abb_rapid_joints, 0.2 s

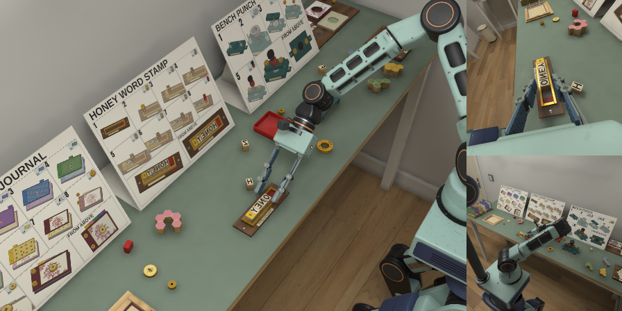R joints 48 59 58 114 10 31 77, 477 195 49, 1 78 -62, 100 -2 0, 40. Torso joints 335. Base. Camera 12 1038 1175, 39 -57 -72, -82 -57 1
MoveAbsJ [47.6,58.6,57.7,113.7,10.0,31.2,76.6], vmax, fine, tool0;
g_MoveTo 39.9;
Set_torso [335.5];
Set_base [0.0,0.0,0.0];

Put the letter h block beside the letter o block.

MoveAbsJ [47.9,57.6,58.3,113.9,10.5,31.7,77.0], vmax, fine, tool0;
Set_base [0.0,0.1,0.0];
